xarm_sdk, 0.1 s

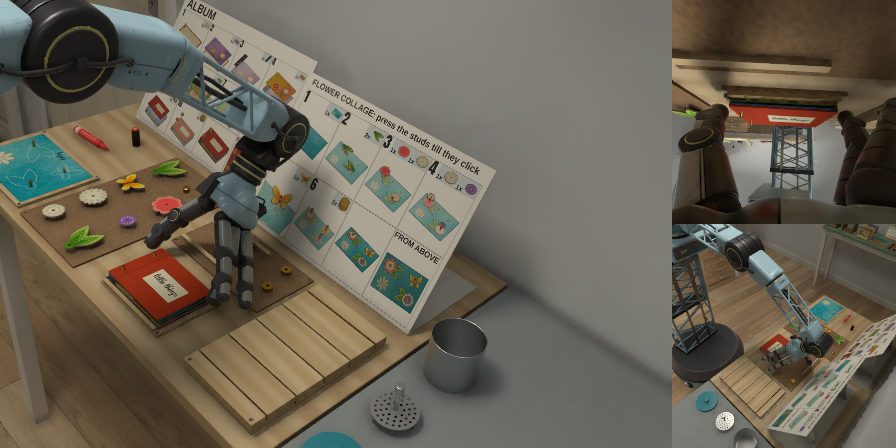R 764 -28 860, -66 11 -74, -15 -99 -1, 152, tips 0 -89 176, 30 124 157, 0 88 179, -30 125 157. Base. Camera 110 -757 1666, 67 45 -59, 61 -79 10
arm.set_servo_cartesian([764.1, -27.5, 859.8, -179.4, 42.0, -8.3])
arm.set_gripper_position(850)
arm.move_thumb(0.0, -89.3, 176.4)
arm.move_index(30.3, 124.4, 157.2)
arm.move_middle(0.0, 87.8, 178.8)
arm.move_ring(-30.3, 124.5, 157.0)
base.move(0.0, 0.0, 0.0)

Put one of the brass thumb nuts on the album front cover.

arm.set_servo_cartesian([764.3, -27.5, 883.6, -179.4, 41.9, -8.3])
arm.set_gripper_position(764)
arm.move_thumb(0.0, -79.3, 175.3)
arm.move_index(30.3, 125.0, 156.6)
arm.move_middle(0.0, 77.8, 177.8)
arm.move_ring(-30.3, 125.0, 157.3)
base.move(0.1, 0.0, 0.0)
